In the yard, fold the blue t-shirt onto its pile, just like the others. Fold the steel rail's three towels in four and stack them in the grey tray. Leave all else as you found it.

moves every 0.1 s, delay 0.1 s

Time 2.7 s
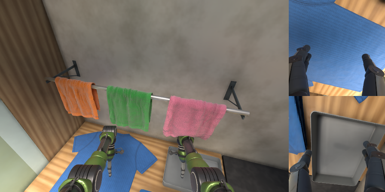C536 R554721370500600500500500600126t500425646i512574647m488574647e554635306 L444722369500600499500499400126t500575645i512426647m488426647e443635306 E500536

hold
hold
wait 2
E501500
E513502
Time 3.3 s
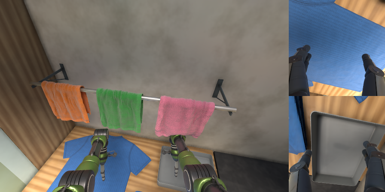C535 R548721372500600500496500600126t500425646i512574647m488574647e551635308 L437722367500600499504499400126t500575645i512426647m488426647e440635303 E497536

E535505
E566510
E597515
E625519
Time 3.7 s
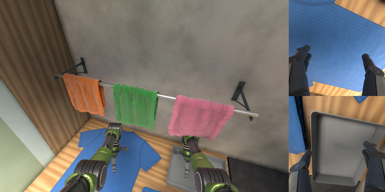C537 R571721362500600500513500599126t500425646i512574647m488574647e563635298 L462721375500600499487499401126t500575645i512426647m488426647e454635312 E507537

E646522
E658524
E661525
E655524
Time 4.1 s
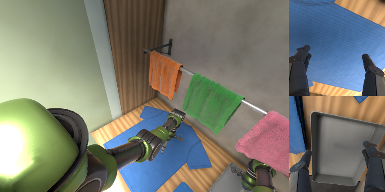C542 R635719297500600500568500574126t500425646i512574647m488574647e591633249 L553719371500600500432499426126t500575645i512426647m488426647e510633324 E542542

E640521
E617518
E587513
E553508
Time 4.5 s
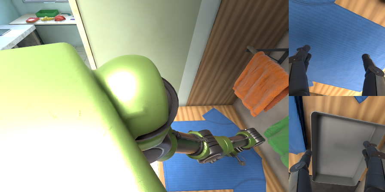C547 R649717211500600500597500524126t500425646i512574647m488574647e587631196 L622718319500600500403499476126t500575645i512426647m488426647e560631303 E576548

hold
hold
hold
hold
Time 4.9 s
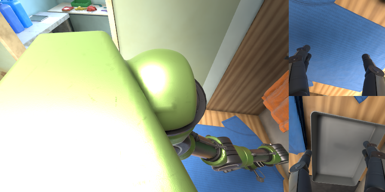C548 R645717192500600500599500511126t500425646i512574647m488574647e581631185 L632717302499600500401499489126t500575645i512426647m488426647e569631295 E583549

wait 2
E499500
E487503
E464509
E433516
E402524
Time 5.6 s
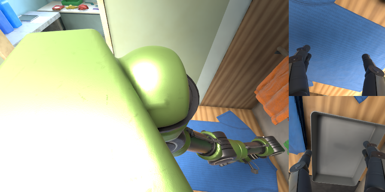C549 R647717204500600500598500519126t500425646i512574647m488574647e585630192 L627717312500600500402499481126t500575645i512426647m488426647e564630300 E579550

E375530
E355535
E343538
E341538
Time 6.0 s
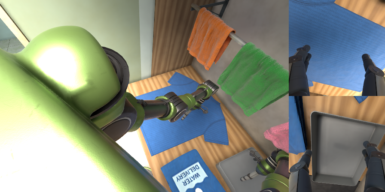C557 R641714285500600500575500566126t500425646i512574647m488574647e593628243 L568715368500600500425499434126t500575645i512426647m488426647e520628326 E548557

E349537
E366532
E391526
E423519
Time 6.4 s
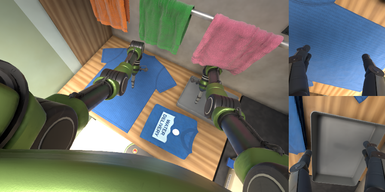C566 R583712362500600500522500598126t500425646i512574647m488574647e569626300 L475712386500600500478499402126t500575645i512426647m488426647e461626324 E512566

hold
hold
hold
hold
